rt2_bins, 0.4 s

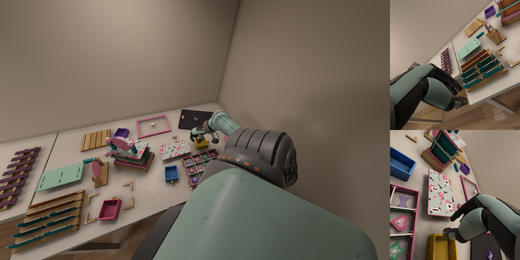R 251 -443 83, 1 0 -100, 97 24 0, 9, tips 13 24 104, 13 54 105, 5 37 62. L 423 238 195, 0 0 -100, -93 38 0, 14, tips 13 -26 105, 17 -52 106, 3 -52 106. Base. Head -59 46. Camera 64 -69 637, 31 -59 -75, -85 -52 5

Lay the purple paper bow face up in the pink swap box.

0 129 125 128 128 128 121 226 128 128 128 128 128 128 128 128 128 128 128 128 128 128 128 210 128 128 128 128 128 128 128 128 128 128 128 128 128 128
